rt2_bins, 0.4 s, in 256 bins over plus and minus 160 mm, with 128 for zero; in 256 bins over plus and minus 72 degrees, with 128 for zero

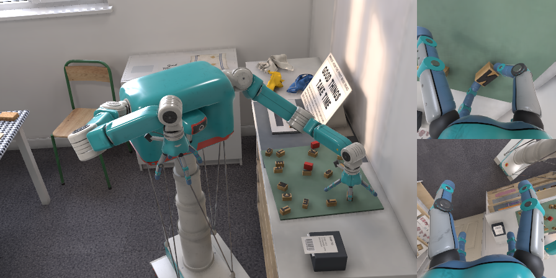R 446 -184 439, -1 0 -100, 0 100 0, 126, tips 0 -73 123, 72 0 123, 0 72 123, -72 0 123. L 504 514 30, 4 4 -100, -72 70 0, 37, tips 0 26 123, 96 0 109, 0 -25 123, -96 0 108. Base. Camera 1445 -520 1288, -74 33 -58, 46 89 -8

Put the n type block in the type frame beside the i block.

0 128 128 128 128 128 128 0 128 128 128 128 128 128 128 128 128 128 128 128 128 128 137 128 128 128 214 128 128 128 127 128 129 128 130 127 130 128 130 128 128 128
